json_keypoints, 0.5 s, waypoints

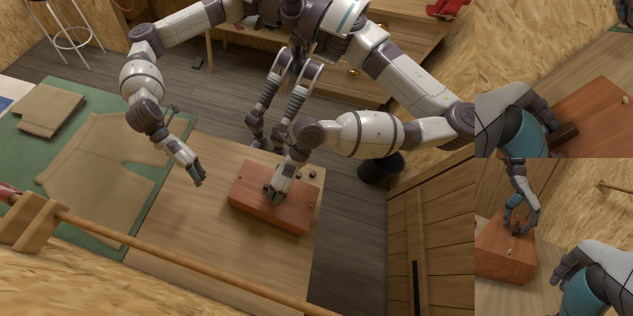R 784 42 959, 4 24 -97, 17 96 24, 52, tips 21 22 153, 30 94 155, 6 94 154. L 643 309 918, 0 -1 -100, -98 -22 0, 40, tips 21 -26 154, 30 -87 155, 6 -86 155. Camera 974 356 1690, -40 -27 -88, -59 81 2
{"right": {"points": [779.3, 13.4, 1075.2, 778.0, 8.0, 950.1, 790.2, 76.5, 967.5], "thumb": [21.0, 21.9, 153.1], "index": [29.6, 94.0, 154.7], "middle": [5.7, 94.2, 154.5]}, "left": {"points": [643.0, 310.3, 1038.2, 613.5, 302.8, 918.3, 672.0, 315.9, 918.1], "thumb": [20.8, -26.4, 153.8], "index": [30.1, -87.0, 155.1], "middle": [5.7, -86.5, 155.1]}}

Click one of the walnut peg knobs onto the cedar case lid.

{"right": {"points": [779.3, 13.7, 1075.1, 778.0, 8.1, 950.0, 790.1, 76.5, 967.3], "thumb": [21.0, 21.7, 153.1]}, "left": {"points": [643.6, 310.2, 1053.1, 616.6, 303.3, 933.2, 670.2, 315.3, 933.0], "thumb": [21.0, -30.3, 153.7], "index": [29.9, -85.6, 155.0], "middle": [5.8, -86.1, 154.6]}}
